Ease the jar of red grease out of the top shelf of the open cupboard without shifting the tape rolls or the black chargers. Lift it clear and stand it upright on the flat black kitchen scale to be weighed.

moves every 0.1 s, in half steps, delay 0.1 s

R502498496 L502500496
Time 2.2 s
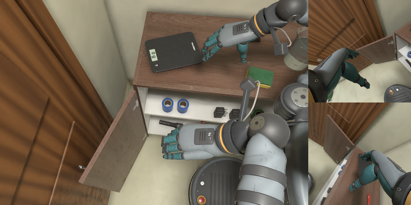C565 R547648354500600500401500514096t515488623i521606624m504606625r487607622l472604602e631626356 L515639285500600500599500486096t515512623i521394624m504394625r487393622l472396602e523588216

Rt500499499i500502499
R501500498t500492497i500509496m500505498r500503499
Rt498485492i500517490m500512493r500509495l499505497
Rt499480487i500522484m500520486r500516490l499511492
Rt500484488i500517487m500515489r500517488l498518484
Rt499490491i500510490m500510491r500511491l499513487
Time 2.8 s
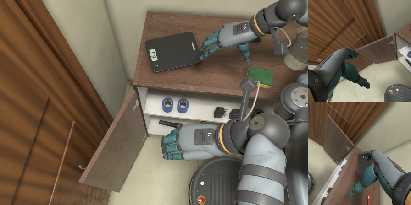C565 R546648354500600500401500514096t514474616i521620617m504618618r487615617l471609599e631625356 L515639285500600499599500486096t515512623i521394624m504394625r487393622l472396602e523588216

Rt501496495i500504495m500506495r500507493
Rr500506495l499504495
hold
R490494497504500505500m500501499r500502498
R468490496509498512500l500501499
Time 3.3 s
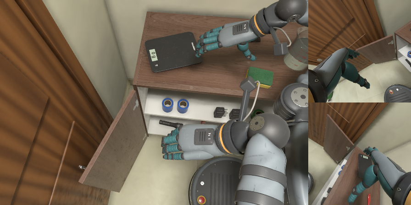C565 R546648354500600500401500514096t515464606i521629607m504630609r487631605l469624584e631625356 L515639285500600499599500486096t515512623i521394624m504394625r487393622l472396602e523588216

R447488496513498518500
R432486499514498524500
R419488501514496528500
R409490503517496532500 L503498499
R404492500517498535500
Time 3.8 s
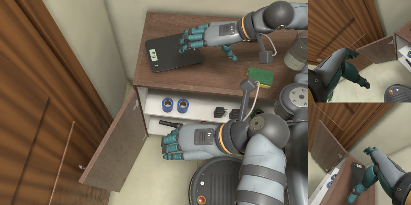C565 R530645355482598511402481511096t515464606i521629607m504631608r487631604l469625583e624624362 L515639285500600499599500486096t515512623i521394624m504394625r487393622l472396602e523588216

R404494495516500534500
R403496490516502534500 L502500496
R400498486515502535500
R401502480513504535500
R402506476513506535500
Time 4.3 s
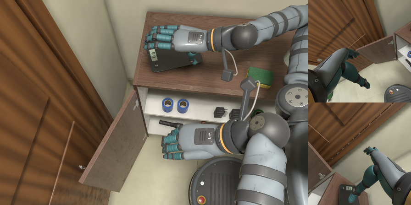C565 R501643355453585525413451505096t515464606i521629607m504631608r487631604l469625583e603627373 L515639285500600499599500486096t515512623i521394624m504394625r487393622l472396602e523588216

R406508471512508536500
R411512467510510535500
R417514464510510535500e392566484
R424516463509512537500
R434516459508514536500
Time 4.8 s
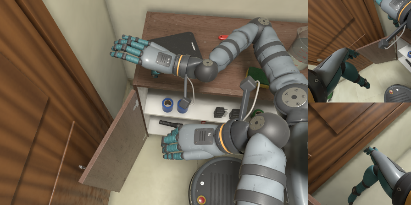C565 R474646347432563536434425505096t515464606i521629607m504631608r487631604l469625583e572644375 L515639285500600499599500486096t515512623i521394624m504394625r487393622l472396602e523588216

R442518457506514535500
R450514454506514535500
R457514449504516534500
R465512444501518532500e429548427
R470508438497520530500
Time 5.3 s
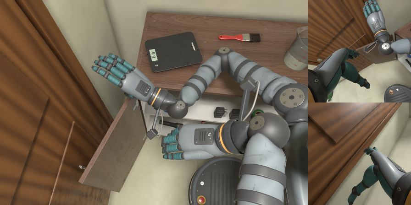C565 R457650336421536549463408509096t515464606i521629607m504631608r487631604l469625583e550663360 L515639285500600499599500486096t515512623i521394624m504394625r487393622l472396602e523588216

R482504438491518529500
R497508439485516528500
R516514450479514522500
R535522465473512517500
R543526480467508514500
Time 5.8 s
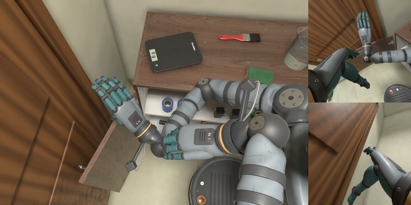C565 R454653320423522559491403524096t515464606i521629607m504631608r487631604l469625583e536673338 L515639285500600499599500486096t515512623i521394624m504394625r487393622l472396602e523588217

R543526492466506509500e519542465
R539526503465506506500e530550462
R533526511465508506500e533548461
R529524518465508506500e533542461
R523526524465508506500e532534467
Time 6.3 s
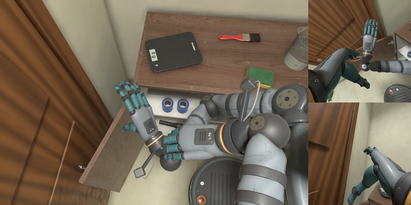C565 R465661319424535556502417555096t515464606i521629607m504631608r487631604l469625583e542685328 L515639285500600499599500486096t515512623i521394624m504394625r487393622l472396602e523588217

R519528528467508507500e523522479
R519530531468510508500
R520532529467514509500
R520532527469516510500
R519530524474514511500
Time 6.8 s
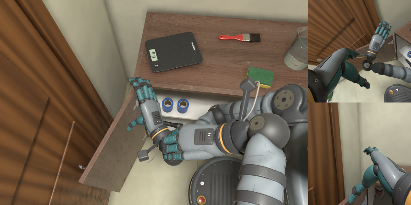C565 R470669327426547549514440578096t515464606i521629607m504631608r487631604l469625583e549692322 L515639285500600500599500486096t515512623i521394624m504394625r487393622l472396602e523588216

R518528521476514510500
R517524519482512508500
R515520515484510507500
R509512509491506504500
R504504502497502501500
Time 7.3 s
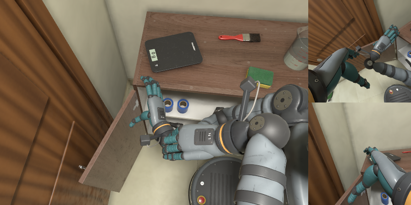C565 R475677333428550547529459587096t515464606i521629607m504631608r487631604l469625583e553695320 L515639285500600500599500486096t515512623i521394624m504394625r487393622l472396602e523588216

hold
hold
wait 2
R504496497
hold
hold
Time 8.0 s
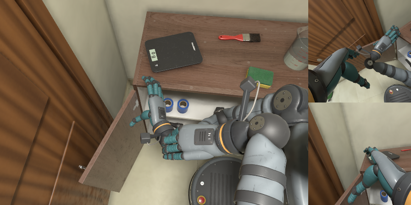C565 R475678333428551547529461587096t515464606i521629607m504631608r487631604l469625583e553695320 L515639285500600500599500486096t515512623i521394624m504394625r487393622l472396602e523588216

hold
R501502498 L503502499
R501510498e495508504 L503510499e498514499
R503520499e495520504 L501522498e498526499
R502530501e497532501 L501532498e498536499
R501540498e498538499 L501540498e498540499
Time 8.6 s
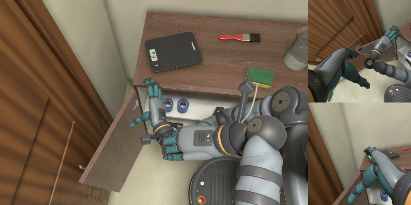C565 R475681333428550547529460587096t515464606i521629607m504631608r487631604l469625583e553697320 L515642285500600499599500486096t515512623i521394624m504394625r487393622l472396602e523590217

R501550498e503542499 L503548499e496544500
R503548499e503542499 L503546499e496544500
R503542499e501542498 L503544499e497544501
R501538498e498540499 L501542498e498542499
R501540498e498540499 L502540496e498542499
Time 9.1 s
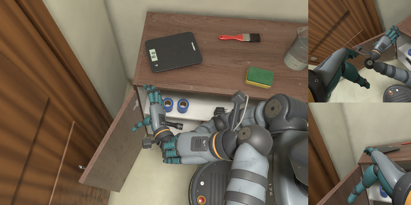C565 R475694333428551547529460587096t515464606i521629607m504631608r487631604l469625583e554709320 L515655285500600499599500486096t515512623i521394624m504394625r487393622l472396602e523602217

R503538499e497540501 L502536496e498542499
R503538499e498540499 L503538499e498542499
R501538498e498540499 L503540499e497542501
R501536498e496538498 L503538499e498540499
R501536498e498538499 L501538498e498540499
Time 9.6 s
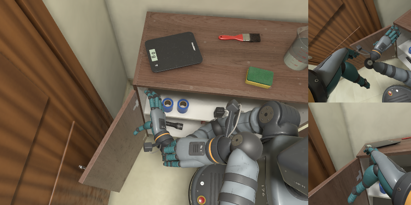C565 R475705333428550547529460587096t515464606i521629607m504631608r487631604l469625583e554720320 L515667285500600500599500486096t515512623i521394624m504394625r487393622l472396602e522613217

R503538499e498538499 L501538498e498540499
R503540499e500540500 L503540499e498542499
R503538499e497540501 L503538499e498542499
R501540498e498540499 L503540499e498542499
R501538498e498540499 L501538498e498542499
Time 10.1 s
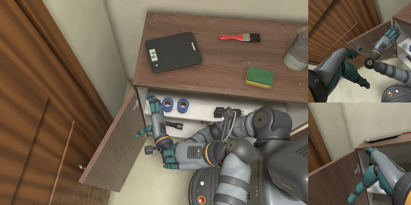C565 R475717333428550547529460587096t515464606i521629607m504631608r487631604l469625583e554731320 L515678285500600500599500486096t515512623i521394624m504394625r487393622l472396602e523624217

R501538498e498540499 L501538498e498542499
R502536501e497538501 L501538498e498542499
R502532501e496536500 L503532499e501540498
R501520498e493532501 L503522499e503532499
R501510498e494516499 L501510498e501518498
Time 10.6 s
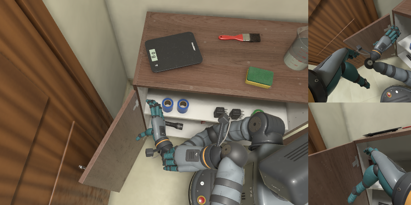C565 R475727333428551547529460587096t515464606i521629607m504631608r487631604l469625583e553742320 L515688285500600500599500486096t515512623i521394624m504394625r487393622l472396602e523636217

L501502498
R503500499
hold
hold
R502502501r500500501
R506510517495502497500
